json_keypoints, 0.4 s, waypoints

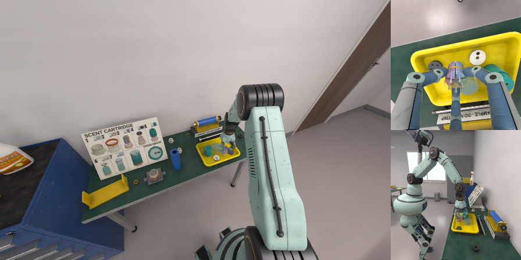R 448 -279 81, 0 0 -100, 75 67 0, 36, tips 0 -26 146, 23 13 146, -23 13 146. Base. Camera 46 170 776, 64 -35 -68, -48 -88 0
{"arm": {"points": [448.4, -279.0, 200.6, 427.0, -297.7, 80.7, 469.1, -260.2, 80.6], "thumb": [0.0, -25.9, 146.3], "index": [22.5, 12.8, 146.3], "middle": [-23.3, 13.4, 146.3]}, "base": [0.0, 0.0, 0.000]}

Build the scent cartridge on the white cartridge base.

{"arm": {"points": [456.3, -230.5, 286.1, 440.8, -244.5, 166.1, 472.2, -217.1, 166.1], "thumb": [0.0, -14.3, 141.8], "index": [7.5, 4.3, 139.8], "middle": [-8.3, 4.8, 139.8]}, "base": [-0.2, 0.1, 0.000]}
